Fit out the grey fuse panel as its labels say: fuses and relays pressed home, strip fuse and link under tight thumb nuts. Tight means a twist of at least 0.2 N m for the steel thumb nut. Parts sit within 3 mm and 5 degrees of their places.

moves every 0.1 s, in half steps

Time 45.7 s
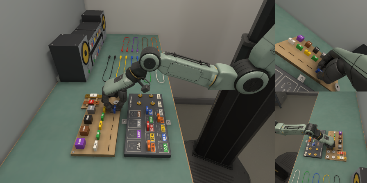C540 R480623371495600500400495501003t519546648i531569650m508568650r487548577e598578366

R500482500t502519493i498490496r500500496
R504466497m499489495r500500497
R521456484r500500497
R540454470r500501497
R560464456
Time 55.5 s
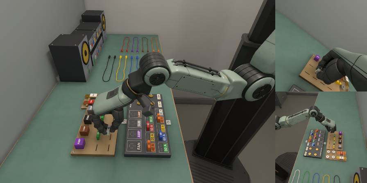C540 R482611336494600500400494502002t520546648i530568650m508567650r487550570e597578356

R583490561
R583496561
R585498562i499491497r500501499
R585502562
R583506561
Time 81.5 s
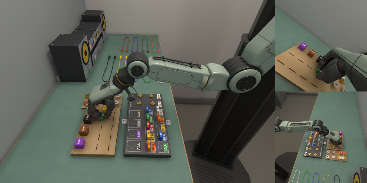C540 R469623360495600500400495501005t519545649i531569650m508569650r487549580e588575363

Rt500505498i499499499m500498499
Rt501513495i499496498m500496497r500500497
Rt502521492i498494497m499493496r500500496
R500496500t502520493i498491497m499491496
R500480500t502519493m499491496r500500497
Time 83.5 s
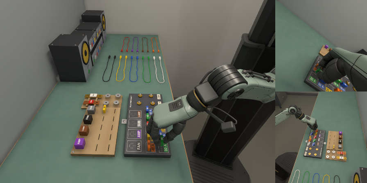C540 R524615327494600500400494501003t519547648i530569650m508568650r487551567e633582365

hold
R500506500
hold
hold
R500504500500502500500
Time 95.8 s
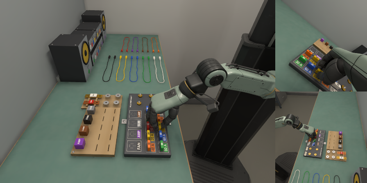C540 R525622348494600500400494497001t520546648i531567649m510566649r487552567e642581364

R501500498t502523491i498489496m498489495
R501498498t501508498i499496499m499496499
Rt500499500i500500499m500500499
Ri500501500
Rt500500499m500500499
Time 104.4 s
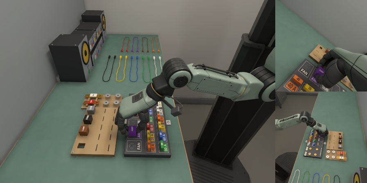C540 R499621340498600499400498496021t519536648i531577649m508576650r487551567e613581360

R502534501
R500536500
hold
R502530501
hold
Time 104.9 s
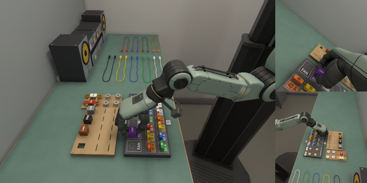C540 R499622340497600499400497496021t519535648i531576649m508576649r487551567e613581360

hold
R502514501
R502502501t503526492i498489497m500488496
R500500500t501509498i499496499m500495498
Rt500499500i500500499m500500499
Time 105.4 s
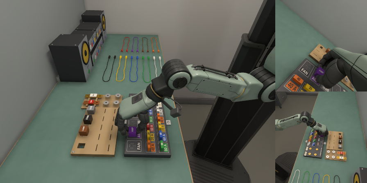C540 R499621340499600500400499496023t519535648i531577650m508576650r487551567e613582360

Ri500501500
Rm499500500
Rt500499500i500501500m499500500
Rt500497500i500502500m500502500
Rt500495500i500505500m500506500r500499503
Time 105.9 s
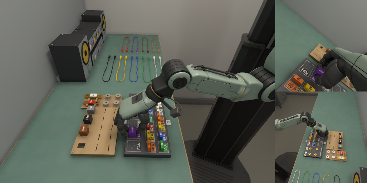C540 R499622340499600500400499496028t519532648i531580650m507578649r487551567e613582360

Rm501506500r500498507
Ri500502500r500498509
R500496500t501500500m501501500r500498508
R500482500r500499505
R497462501r500500503
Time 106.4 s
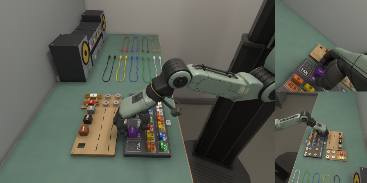C540 R499620340499600500400499496036t519529648i531583650m508584649r487548578e613581360

R488438500
R474420501t500499500i500501500m500501500
R451422502500502500500
R427436503500504500500
R411454503501504498500i500501500
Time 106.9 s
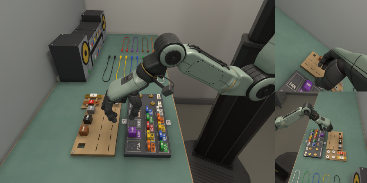C540 R489601341498600500400498497037t519528648i531584650m508585650r487549579e598578358

R404474503500504500500
R401494504500504500500
R403512505500504500500
R410534504501504503500
R423554502
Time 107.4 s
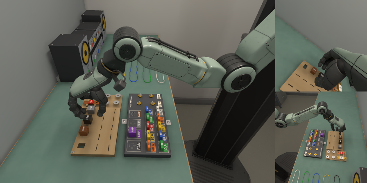C540 R462602342500600500400500501038t519528648i531585650m508585650r487549579e575568356

R446564502501502503500
R469562501
R488552500
R499538502
R502520501
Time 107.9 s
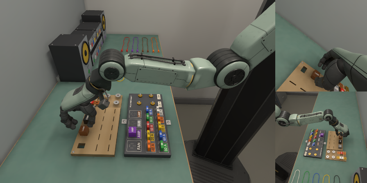C540 R454616342499600500400499502038t519528648i531585650m508585650r487549579e570565356

hold
R501502498
hold
hold
hold
R502514501
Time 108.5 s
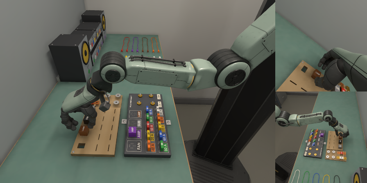C540 R454616342499600500400499502038t519528648i531585650m508585650r487549579e570565356

R502526501
R502530501
R500524500
R501514498
hold
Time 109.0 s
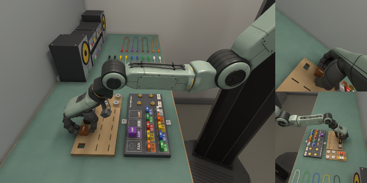C540 R454623342499600500400499502038t519528648i531585650m508585650r487549579e571565356

hold
Ri500499500m500499500
Rt500504500i500496500m500496500
hold
Ri500496500m500496500
Rt500503500i500496500m500496500
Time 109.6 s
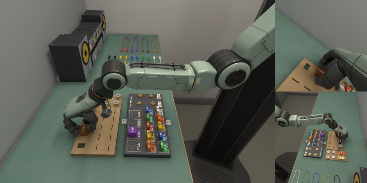C540 R454623342499600500400499502030t520532648i531581650m508581650r487549579e571565356

Ri500496500m500496500
Rt500503500i500496500m500495500
Rt500498500i500496500m500495500
Rt500503500i500499500m500499500
Rt501511498i499497499m499498499r500500497
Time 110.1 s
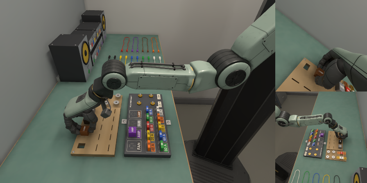C540 R454623342499600500400499502026t519531649i531576650m509576650r487549579e571565356

Rt502518495i499495498m499495497
Rt501517495i499493498m499493497r500500496
R500498500t501517496i499490498m500491497r500500497
R500482500t501516496r500500497
R505462503i499490497r500500497
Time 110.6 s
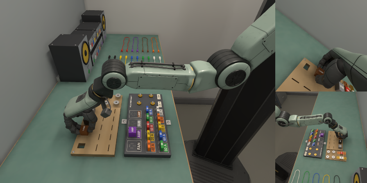C540 R454621342499600500400499502023t520535648i531576650m508577650r487549574e571565356

R526452515r500501497
R553454528
R577466539r500501497
R589478546498500499500
R594490549i498492498r500501497
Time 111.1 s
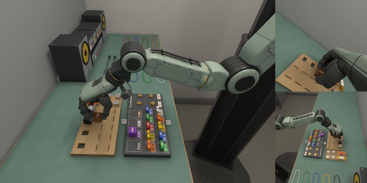C540 R470611350498600500400498502023t520534648i531576650m508576650r487550570e585573360

R594496549
R594504549
R593510548
R580516541
R564522534
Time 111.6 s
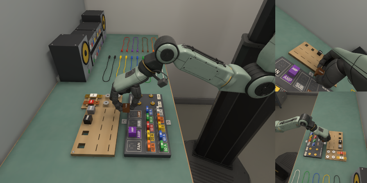C540 R494612362498600499400498502023t520535648i530577650m508576650r487551568e608581363

R538528522r500501499
R518528508
R505518503
hold
R500500500
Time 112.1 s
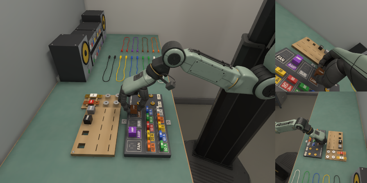C540 R500617365499600499400499502023t520535648i530577650m508576650r487552567e614582363

hold
R500500500
R497500501500496500500
R496502500500494500500
R497504501
R500506500
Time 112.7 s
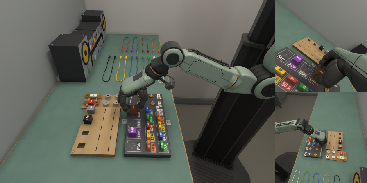C540 R499618365499600500400499499023t520535648i530577650m508576650r487552567e613582364

R501508498
R501510498
R500510500
R500512500
hold
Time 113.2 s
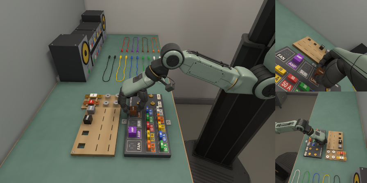C540 R499619365498600499400498499023t520535648i530576650m508576650r487552567e614582364

hold
hold
R500514500t502526492i499487496m499487495r500500501
R500518500t503533488i498483494m499484493
R500520500
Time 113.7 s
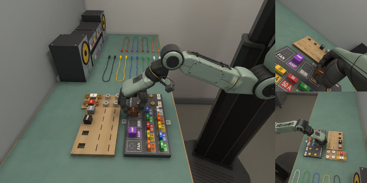C540 R499620365498600499400498499022t519535648i531575650m508575649r487552568e614582364

R500524500
R500528500r500500499
R500532500
R500536500
R502532501t504534487
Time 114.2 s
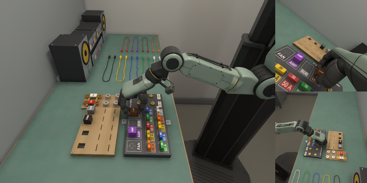C540 R499622365498600499400498499021t519534648i531575649m508575649r487552567e614582364

hold
R500532500
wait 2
R502516501
R502502501t503526492i498489497m499489496
R500502500t501509498i499496499m500496499
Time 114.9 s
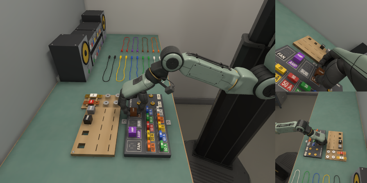C540 R499622365498600499400498499022t519534648i530575649m508575649r487552567e614582364

R502502501t500499500i500500499m500500499
Ri500501500
Rm500500499
Rt500499500i500500499m500500499
Rt500497500i500502500m500502500
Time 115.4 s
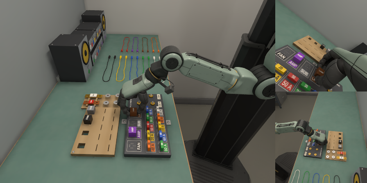C540 R499622365499600500400499499026t519532648i530577649m509577648r487552567e614582364

Rt500495500i500506500m500506501r500499504
Rt500496500i500506501m500507501r500498506
Rt500499500r500499506
R498496499m500502500r500499507
R498482499r500499506
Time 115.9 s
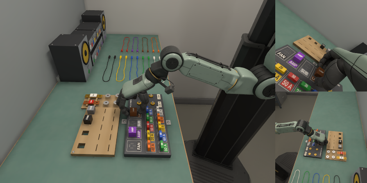C540 R499622365499600499400499499037t519528648i531583650m509584649r487550574e614582364

R498462499r500499505
R488436498
R473420494t500499500i500501500m500501500
R451422489m500501501
R428434485
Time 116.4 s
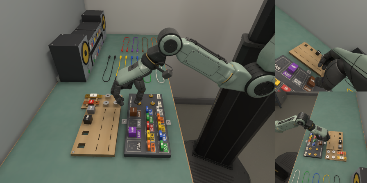C540 R493605364498600500400498499038t519528648i531584650m509585649r487549579e604580364

R414454481
R406474479
R403494477500502500500
R404512478
R412534480
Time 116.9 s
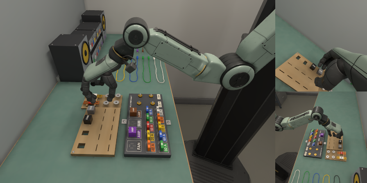C540 R468599358500600500400500500038t519527648i531584650m509585650r487549579e579570363

R424554485
R447564488
R470562492
R489550496
R498536499
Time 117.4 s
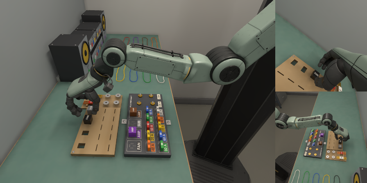C540 R455614355500600500400500500038t519527648i531584650m509585650r487549579e571565362

R502522501501502503500
hold
hold
hold
R500512500
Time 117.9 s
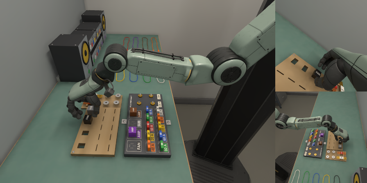C540 R455617355499600500400499501038t519527648i531584650m509585650r487549579e572566361

R500524500
R500528500
R500526500
hold
R502504501
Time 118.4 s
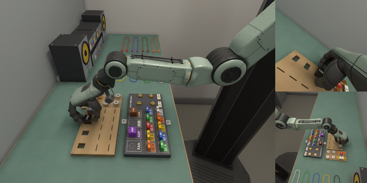C540 R455623355499600500400499501038t519527648i531584650m509585650r487549579e572566361

hold
Rt500503501i500497500m499496500
Rt500504501i500495500m499494500
Rt500505500m500494500
Rt500506500i500495500m500494500
